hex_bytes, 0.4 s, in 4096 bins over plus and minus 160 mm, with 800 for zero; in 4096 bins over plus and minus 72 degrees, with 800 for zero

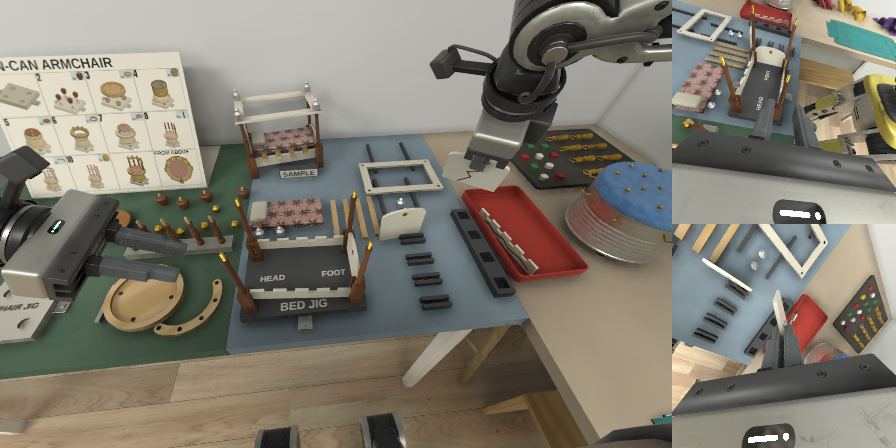R 216 239 339, 20 91 37, 44 -42 80, 4. L -204 281 186, 86 50 9, 10 0 -99, 26. Base. Head -6 49. Camera 444, 0 75 66, 100 0 0

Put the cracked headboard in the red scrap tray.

5E89F0A4772C8C06ADFFF800800800800800800C31800800800800800
